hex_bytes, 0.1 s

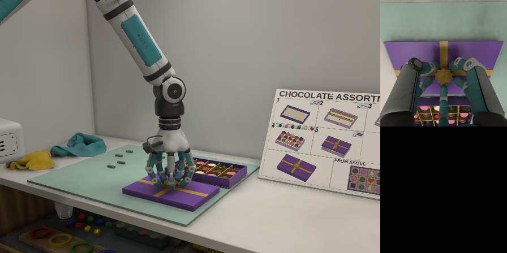R -57 357 935, -1 100 0, -8 0 100, 48, tips 0 -32 147, 31 -10 146, 19 26 147, -19 26 147, -31 -10 146. Base. Camera 401, 0 21 98, 100 1 0

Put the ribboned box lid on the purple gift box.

803805804800800800C2980081F8007F280F8007F47EA80180B7F280180E803801800800800
